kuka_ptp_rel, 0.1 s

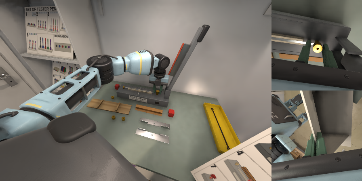R joints 154 65 -111 107 -40 107 -8, 353 -311 281, -41 28 -87, 72 -49 -50, 3. L joints 118 27 -97 61 97 -84 -129, 644 219 88, 2 -5 -100, 30 -95 6, 29. Torso joints 425. Base. Head 37 39. Camera 173 51 485, 62 46 -63, 60 -80 0

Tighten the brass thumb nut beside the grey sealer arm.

R: GRIP(0.3)
L: PTP_REL {A1 -0.21, A2 0.25, A3 0.50, A4 0.13, A5 -0.17, A6 -0.10, A7 11.48}
